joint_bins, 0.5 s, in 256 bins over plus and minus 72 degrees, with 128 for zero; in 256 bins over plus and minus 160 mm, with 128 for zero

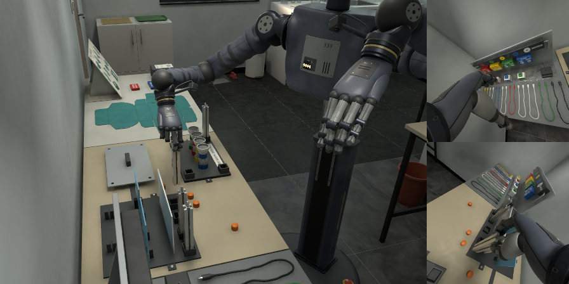R joints 24 48 -20 100 77 -76 -40, 506 -269 1022, 1 0 -100, 47 88 1, 18, tips 14 30 124, 23 63 126, 6 63 125, -10 42 56, -22 42 51. L joints 99 58 -72 92 75 -84 33, 599 329 1325, 0 0 -100, -100 0 0, 96, tips 15 12 123, 21 -106 124, 4 -106 125, -13 -107 122, -28 -104 102. Torso joints 849. Base. Camera 1202 595 1638, -63 -62 -48, -70 71 1

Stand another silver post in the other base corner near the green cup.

85 154 162 138 152 136 110 8 128 128 128 128 128 128 128 128 128 128 128 128 128 128 128 128 128 128 128 128 128 128 255 128 128 128 128 128 128 128 128 128 128 128 128 128 128 128 129 128 128 128
